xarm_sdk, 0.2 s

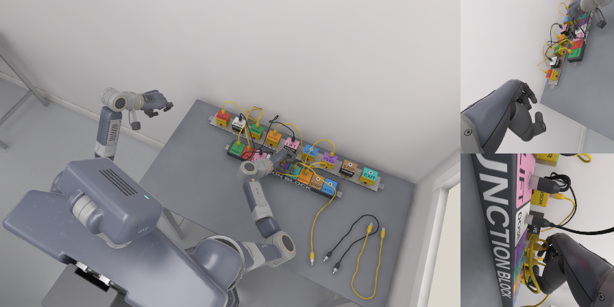R 617 -262 68, 23 -86 -46, 97 20 11, 11, tips 18 29 106, 18 66 108, 6 43 74, -10 40 66, -21 39 60. L 521 291 228, 23 14 -96, -77 64 -9, 10, tips 17 -29 106, 17 -65 108, 6 -43 74, -10 -40 66, -22 -39 60. Base. Camera -15 -319 1236, 42 24 -87, 45 -89 -3
right.set_servo_cartesian([617.5, -262.0, 68.4, 166.6, 61.9, 89.9])
right.set_gripper_position(93)
right.move_thumb(17.9, 28.9, 106.1)
right.move_index(17.6, 65.5, 107.5)
right.move_middle(6.1, 43.4, 73.9)
right.move_ring(-9.9, 39.8, 66.1)
right.move_little(-21.5, 38.8, 59.7)
left.set_servo_cartesian([521.1, 290.9, 227.8, -174.9, 14.7, -128.4])
left.set_gripper_position(89)
left.move_thumb(17.3, -29.0, 106.0)
left.move_index(17.5, -65.0, 107.5)
left.move_middle(6.3, -43.2, 74.0)
left.move_ring(-10.2, -40.1, 66.1)
left.move_little(-21.7, -38.6, 59.7)
base.move(0.0, 0.0, 0.0)

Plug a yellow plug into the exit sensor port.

right.set_servo_cartesian([612.1, -241.6, 93.8, 166.5, 62.0, 89.9])
right.set_gripper_position(95)
right.move_thumb(17.8, 29.0, 106.1)
right.move_index(17.9, 65.6, 107.3)
right.move_middle(6.1, 43.5, 74.2)
right.move_ring(-9.9, 39.9, 66.2)
right.move_little(-20.7, 38.7, 59.4)
left.set_servo_cartesian([521.1, 291.1, 227.8, -174.9, 14.7, -128.4])
left.set_gripper_position(90)
left.move_thumb(16.7, -28.6, 106.1)
left.move_index(17.7, -65.1, 107.0)
left.move_middle(6.0, -43.2, 74.6)
left.move_ring(-10.2, -40.1, 66.0)
left.move_little(-21.1, -39.4, 59.0)
base.move(0.0, -0.1, 0.0)
